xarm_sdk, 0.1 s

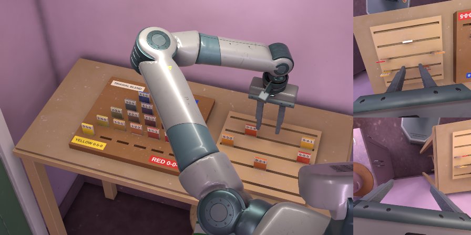R 681 -21 241, 0 0 -100, 0 100 0, 128. L 522 374 118, -1 1 -100, -28 96 1, 46. Base. Camera -500 -86 1316, 54 43 -72, 59 -81 -3
right.set_servo_cartesian([680.9, -20.8, 240.9, -179.8, -0.1, 180.0])
right.set_gripper_position(850)
left.set_servo_cartesian([522.2, 374.3, 117.8, 179.5, -0.4, -163.5])
left.set_gripper_position(305)
base.move(0.0, 0.0, 0.0)

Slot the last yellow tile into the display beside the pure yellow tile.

right.set_servo_cartesian([680.6, -20.7, 241.0, -179.9, -0.1, 180.0])
left.set_servo_cartesian([555.7, 315.7, 117.1, 180.0, -0.1, -163.5])
